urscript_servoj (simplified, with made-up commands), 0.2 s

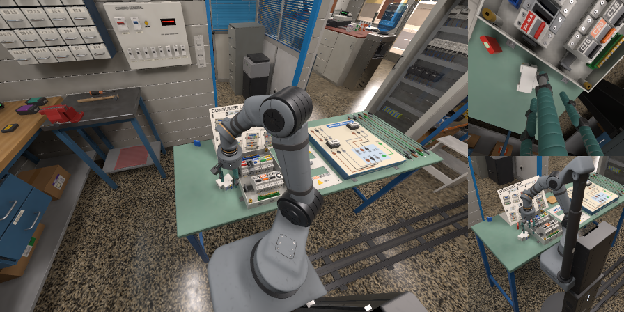R joints 46 -74 18 120 -14 49 30, 437 26 95, 0 -2 -100, -25 -97 1, 66. Torso joints 761. Base. Camera 16 145 735, 65 -21 -73, -30 -95 0
servoj([0.8078, -1.2990, 0.3147, 2.0966, -0.2467, 0.8562, 0.5320])
rq_move(124)
set_torso([0.761])
set_base([0.000, 0.000, 0.0000])

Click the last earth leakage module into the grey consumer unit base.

servoj([0.8164, -1.3146, 0.3642, 2.1191, -0.2066, 0.7584, 0.5299])
